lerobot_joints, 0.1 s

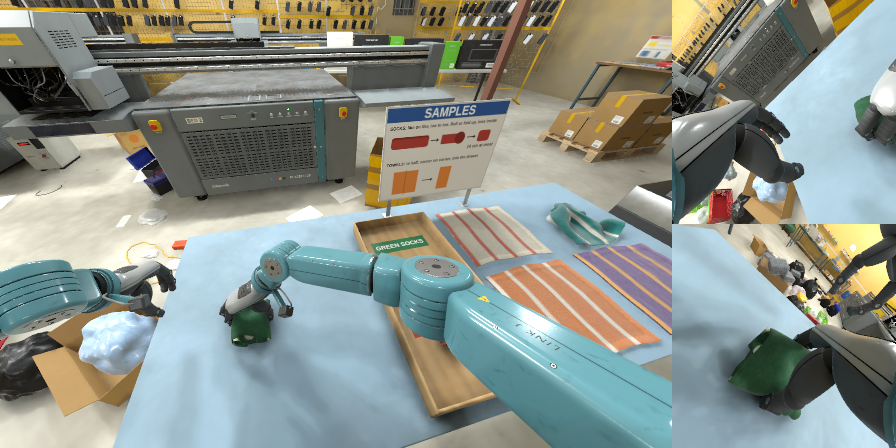R joints 71 -14 -92 54 89 -47 -38, 402 208 834, 0 0 -100, -14 99 0, 68, tips 15 6 124, 21 86 125, 4 92 125. L joints -8 84 -3 135 39 -64 68, 398 372 940, 0 0 -100, -98 -22 0, 45, tips 15 -17 124, 21 -76 125, 4 -77 125. Torso joints 322. Base. Head 0 42. Camera 146 0 1384, 74 0 -67, 0 -100 0
{"right_j1.pos": 70.5, "right_j2.pos": -13.9, "right_j3.pos": -92.4, "right_j4.pos": 53.8, "right_j5.pos": 89.5, "right_j6.pos": -46.9, "right_j7.pos": -38.2, "right_grip.pos": 71, "right_thumb_x.pos": 14.9, "right_thumb_y.pos": 5.7, "right_thumb_z.pos": 124.3, "right_index_x.pos": 20.9, "right_index_y.pos": 85.8, "right_index_z.pos": 125.5, "right_middle_x.pos": 3.8, "right_middle_y.pos": 91.8, "right_middle_z.pos": 124.9, "left_j1.pos": -8.0, "left_j2.pos": 84.1, "left_j3.pos": -2.9, "left_j4.pos": 134.8, "left_j5.pos": 39.1, "left_j6.pos": -64.4, "left_j7.pos": 68.3, "left_grip.pos": 46, "left_thumb_x.pos": 14.8, "left_thumb_y.pos": -16.9, "left_thumb_z.pos": 124.4, "left_index_x.pos": 20.9, "left_index_y.pos": -76.3, "left_index_z.pos": 125.4, "left_middle_x.pos": 4.1, "left_middle_y.pos": -76.7, "left_middle_z.pos": 125.3, "t1.pos": 321.9, "forward.pos": 0.0, "left.pos": 0.0, "turn_left.pos": 0.0, "pan.pos": -0.1, "tilt.pos": 42.1}

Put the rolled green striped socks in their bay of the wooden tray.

{"right_j1.pos": 70.5, "right_j2.pos": -14.0, "right_j3.pos": -92.4, "right_j4.pos": 53.6, "right_j5.pos": 89.4, "right_j6.pos": -47.0, "right_j7.pos": -38.2, "right_grip.pos": 51, "right_thumb_x.pos": 14.7, "right_thumb_y.pos": 10.0, "right_thumb_z.pos": 124.4, "right_index_x.pos": 20.9, "right_index_y.pos": 81.5, "right_index_z.pos": 125.5, "right_middle_x.pos": 3.8, "right_middle_y.pos": 86.8, "right_middle_z.pos": 124.9, "left_j1.pos": -7.9, "left_j2.pos": 84.0, "left_j3.pos": -3.0, "left_j4.pos": 134.7, "left_j5.pos": 39.1, "left_j6.pos": -64.4, "left_j7.pos": 68.2, "left_grip.pos": 47, "left_thumb_x.pos": 14.8, "left_thumb_y.pos": -17.1, "left_thumb_z.pos": 124.4, "left_index_x.pos": 20.8, "left_index_y.pos": -76.7, "left_index_z.pos": 125.6, "left_middle_x.pos": 4.4, "left_middle_y.pos": -77.1, "left_middle_z.pos": 125.1, "t1.pos": 321.8, "forward.pos": -0.2, "left.pos": 0.1, "turn_left.pos": 0.0, "pan.pos": 0.0, "tilt.pos": 42.0}
